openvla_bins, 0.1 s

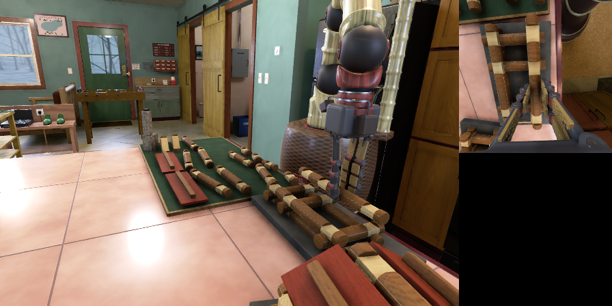R 239 76 578, -1 96 29, 94 -9 34, 24. Camera 331, 1 -95 -30

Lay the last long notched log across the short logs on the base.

128 129 128 128 127 128 0
